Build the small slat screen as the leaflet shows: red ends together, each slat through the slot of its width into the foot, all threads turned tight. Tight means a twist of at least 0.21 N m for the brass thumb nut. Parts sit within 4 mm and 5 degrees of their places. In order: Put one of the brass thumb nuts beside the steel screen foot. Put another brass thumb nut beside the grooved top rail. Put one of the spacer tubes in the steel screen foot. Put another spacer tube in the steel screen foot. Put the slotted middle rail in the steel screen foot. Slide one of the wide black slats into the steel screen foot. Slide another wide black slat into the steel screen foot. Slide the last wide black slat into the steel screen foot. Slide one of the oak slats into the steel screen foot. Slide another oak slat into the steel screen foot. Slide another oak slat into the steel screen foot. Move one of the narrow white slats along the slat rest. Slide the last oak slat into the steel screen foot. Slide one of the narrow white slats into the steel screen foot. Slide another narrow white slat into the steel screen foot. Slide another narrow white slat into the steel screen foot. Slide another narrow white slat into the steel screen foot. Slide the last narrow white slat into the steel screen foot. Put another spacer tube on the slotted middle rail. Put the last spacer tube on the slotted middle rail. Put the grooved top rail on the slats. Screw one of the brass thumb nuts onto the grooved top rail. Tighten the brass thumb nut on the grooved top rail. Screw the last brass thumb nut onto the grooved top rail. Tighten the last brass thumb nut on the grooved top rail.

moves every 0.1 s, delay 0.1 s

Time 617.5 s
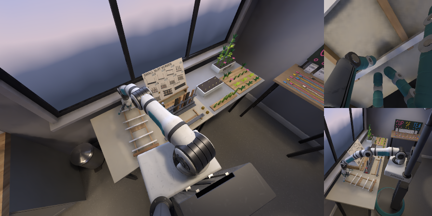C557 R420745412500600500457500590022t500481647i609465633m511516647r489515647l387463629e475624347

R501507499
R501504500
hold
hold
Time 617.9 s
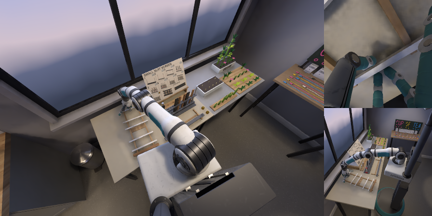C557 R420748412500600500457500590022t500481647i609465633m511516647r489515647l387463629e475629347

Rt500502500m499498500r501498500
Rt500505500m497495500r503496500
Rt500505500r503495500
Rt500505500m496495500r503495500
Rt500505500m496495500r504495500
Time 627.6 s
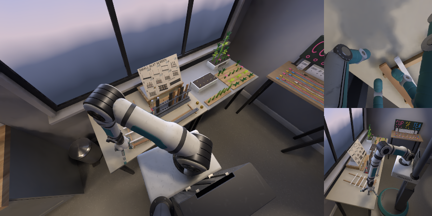C557 R428740317500600500588499547054t500465647i612464630m521528647r480528646l388463630e455580307

R501500500
R501499500500500500500
hold
hold
R501502499
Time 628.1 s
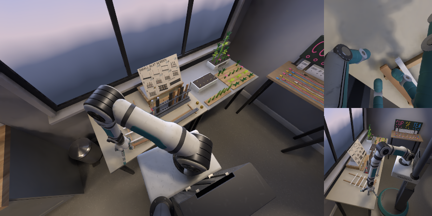C557 R428741317500600500590500543054t500465647i612464630m521528647r480528646l388463630e455581307

R501508499
R501513500
R502514500t500501500
R501510500t500505500m498497500r502497500
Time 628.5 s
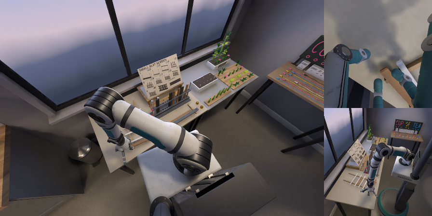C557 R428745317500600500590500543054t500465647i612464630m521528647r480528646l388463630e453584307

R502505499t500506500m496494500r504494500
R501501499t500506500m497496500r506492500
R501500499t500506500m497496500r503496500
Rt500501500m499499500r500499500
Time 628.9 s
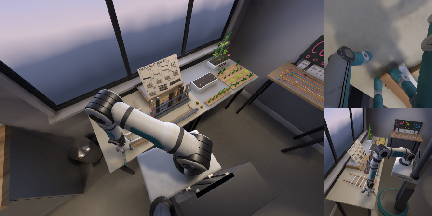C557 R428748316500600500590500543043t500471647i612464630m518524647r483524647l388463630e452587308

Rt500502499i499500500m498498499r501499499l501500501
Ri498501502r501499499l503501502
Rt500503499i498501502m497497499r503498499l503501503
R501497500i499500501l503501503
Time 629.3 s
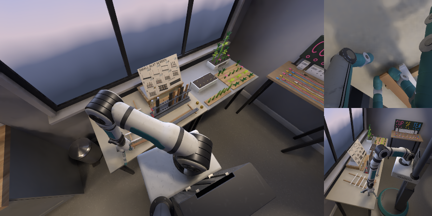C557 R428748316500600500590500544039t500474646i609465632m517522646r483522646l389464631e452587308

R501494500r502498499l504502504
R502485500i499500501l502501502
R504474501
R508464502
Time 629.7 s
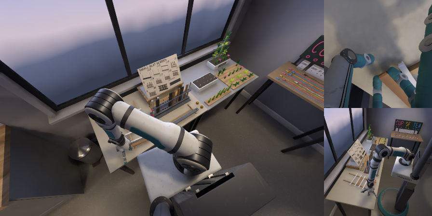C557 R428747316500600500590500544035t500476646i609465633m517521646r483521646l392465634e453584307

R512457504
R518453508
R524453511
R529455513
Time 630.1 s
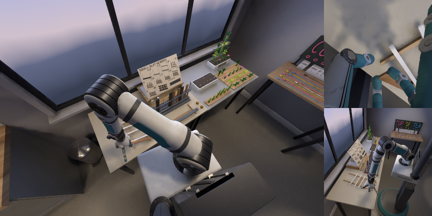C557 R433727319500600500590500544035t500476646i608465634m517520646r483520646l393465634e463567307

R533458514
R536463516
R538469517
R538473517
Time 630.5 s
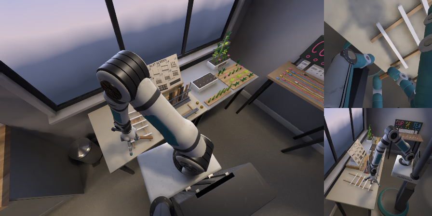C557 R447709325499600500590501544035t500476646i608465634m517520646r483520646l393465634e479551308

R537476516
R532477514
R526477511
R518479508
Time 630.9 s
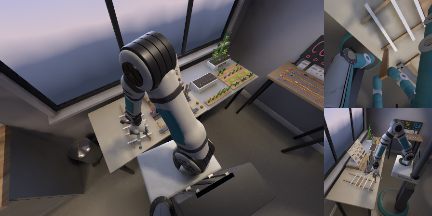C557 R461699332499600500590501543035t500476646i608465634m517520646r483520646l393465634e494541308

R511481504
R506487502
R503494501
hold
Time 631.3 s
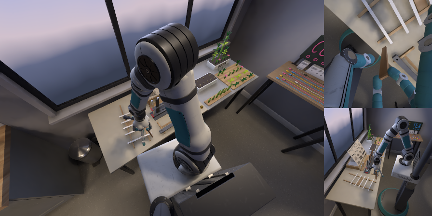C557 R467690335500600500590500544035t500476646i608465634m517520646r483520646l393465634e502537304

R501500500499501500500
hold
R501499500500500500500
R501499499
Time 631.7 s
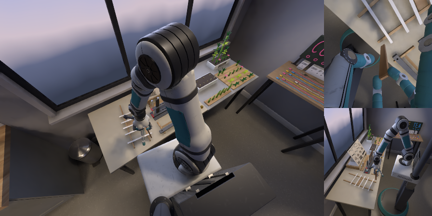C557 R468690335500600499590500543035t500476646i608465634m517520646r483520646l393465634e502537304

hold
hold
hold
hold
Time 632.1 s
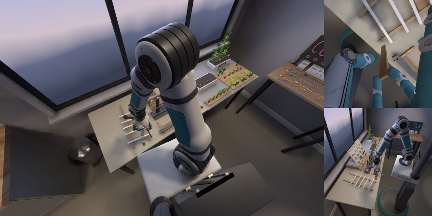C557 R467690335500600500590500543035t500476646i608465634m517520646r483520646l393465634e502537304

hold
hold
hold
hold
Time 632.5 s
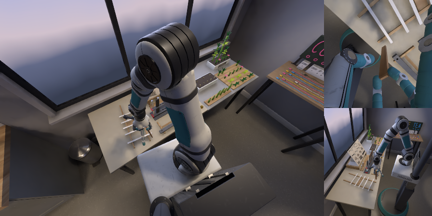C557 R467690335500600500590500543035t500476646i608465634m517520646r483520646l393465634e502537304

R503498501500499500500t500502499m497499499r503499499
R504497503500497500500t500506497i499500501m495496497r505496497l501500500
R506496507500495500500t500510495i497501503m493492495r508492495l503501502
R509494511500493500500i495502504m493492496r508493496l505501504
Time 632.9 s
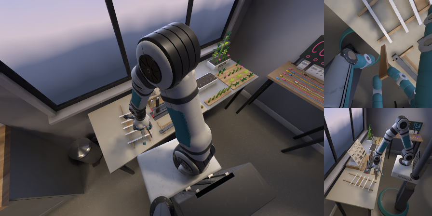C557 R468690336500600500589500545032t500478645i608465634m516520646r484519645l393465635e503536304

R512492515500490500500i494502504r507495497l506502504
R515490518500487500500i495502504l506502504
R517488521501485500500i494502504l505502503
R518488523501484500500i495502504l506502504
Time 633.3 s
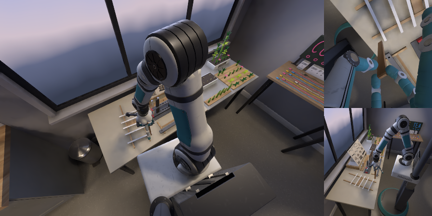C557 R472687341500600499583500556021t500486641i602467638m516514644r485514644l399467639e507535305

R519487524500483500500i497501502l506502504
R519487525500483500500
R519487524500483500500i501500499
R519487524500482500500i500500499l501500500
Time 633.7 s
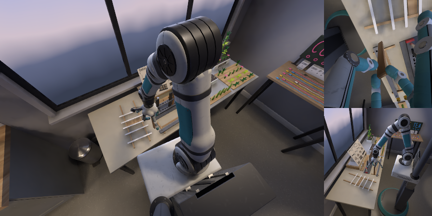C557 R480681353500600500564501577021t500486641i597469642m516513644r484514644l406470643e512534306

R519487525501482500500i499500500
R519487525501483499500i496501502
R520487524500483499500i494502503l502501501
R519487525500482500500l503501501
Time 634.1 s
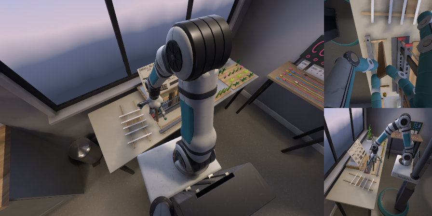C557 R487676363499600500544500590021t500486641i597469641m516513644r484514644l407470644e516534307

R519487525500482500500i496501502
R519487524501483500500i497501501l502501501
R519487524501483500500
R519487524500483500500
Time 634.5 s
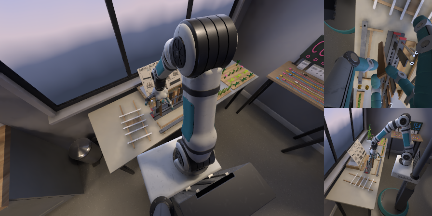C557 R496670376500600500515500599021t500486641i590471645m516513644r484514644l410471645e520534309

R518487524500483499500
R517488524501482499500
R514489525501482500500
R512490524500483500500
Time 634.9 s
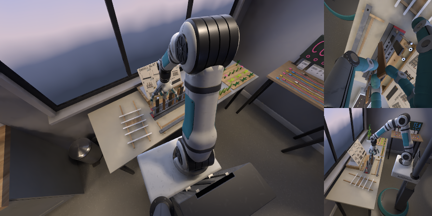C557 R504665387500600500487500599021t500486641i589471645m516513644r484514644l411471645e522535312

R507491523500483500500
R502493523500484500500
R498495521500485500500
R496496519501487500500
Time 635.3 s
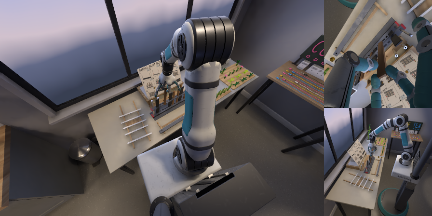C557 R506661398500600499462500593021t500486641i589471645m516513644r484514644l411471645e522538318

R495497514501490500500
R495498510500492500500
R497499506500495500500
R499499503501497500500
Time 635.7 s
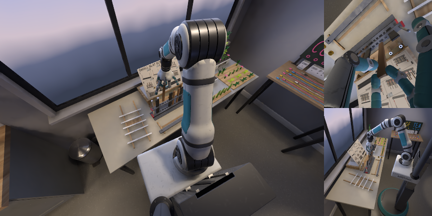C557 R504660405500600500447500585021t500486641i589471645m516513644r484514644l411471645e521540322

R500499501
hold
hold
hold
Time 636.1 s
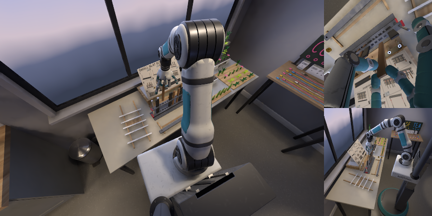C557 R504660406500600500445500583021t500486641i589471645m516513644r484514644l411471645e521541323

hold
R500500499
hold
R501500499
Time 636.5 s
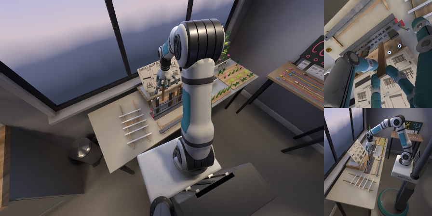C557 R503660406500600500445500583021t500486641i589471645m516513644r484514644l411471645e521541323

hold
hold
hold
hold
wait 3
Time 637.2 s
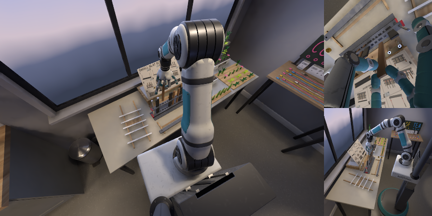C557 R503661406500600500445500583021t500486641i589471645m516513644r484514644l411471645e521541323

hold
hold
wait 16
R501501498
R501503497
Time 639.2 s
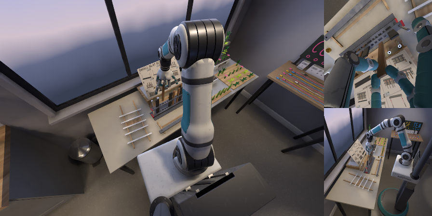C557 R503661406500600500445500583021t500486641i589471645m516513644r484514644l411471645e521541323

R501505496
R501506497
R501506497
R502506496
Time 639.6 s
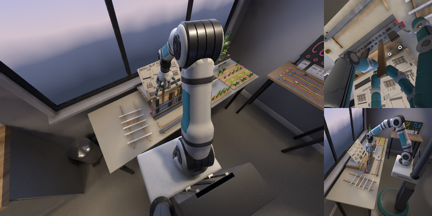C557 R503663405500600500445500583021t500486641i589471645m516513644r484514644l411471645e521541324

R502507496
R501507497
R501506498
R501506498
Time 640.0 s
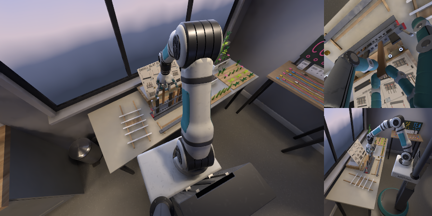C557 R504666404500600500445500583021t500486641i589471645m516513644r484514644l411471645e520542324

R501506498
R501506499
R501506499m493500498
hold
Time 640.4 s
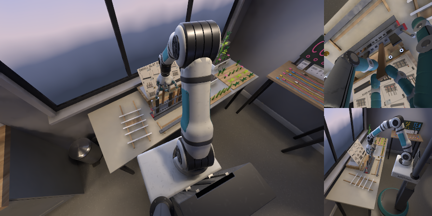C557 R504669404500600500445500583020t500486641i589471645m516512644r484513643l411471645e520542326

hold
hold
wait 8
R501497499
R501495499
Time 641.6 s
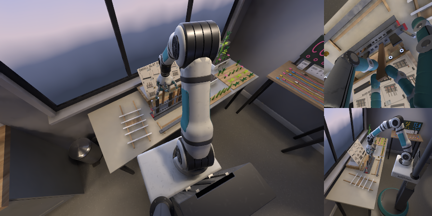C557 R504670404500600500445500583020t500486641i589471645m516512643r484513643l411471645e520543326

R501495499
R501496498
R502497498
R502497498
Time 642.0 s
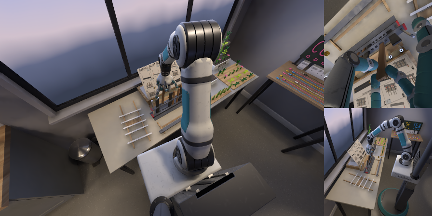C557 R504668403500600500445500583020t500486641i589471645m516513643r484513643l411471645e520542325

hold
R501498498
hold
hold
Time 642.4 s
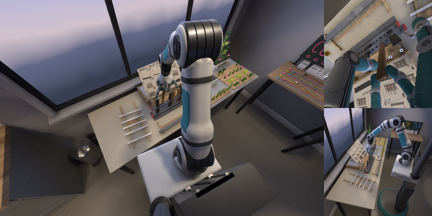C557 R504667403500600500445500583020t500486641i589471645m516513643r484513643l411471645e520542324

hold
hold
hold
hold
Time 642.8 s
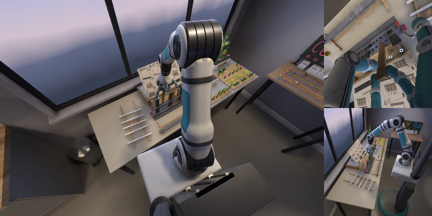C557 R504667403500600500445500583020t500486641i589471645m516513643r484513643l411471645e521542324

hold
hold
hold
hold
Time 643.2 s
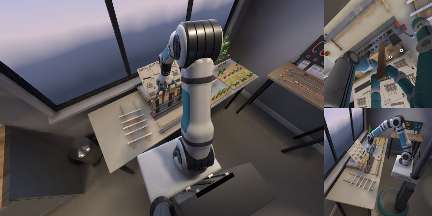C557 R504667403500600500445500583020t500486641i589471645m516513643r484513643l411471645e520542324

hold
R501499500
hold
R502500500
R502501501
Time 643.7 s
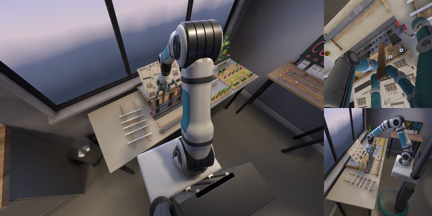C557 R504667403500600500445500583020t500486641i589471645m516513643r484513643l411471645e521542324

R501501501
R501501501
hold
R501501500
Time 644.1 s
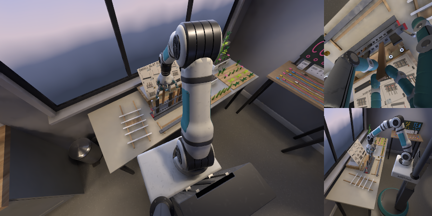C557 R504668404500600500445500583020t500486641i589471645m516513643r484513643l411471645e520542325

R501503500
R501505500
R501505500
R500505500
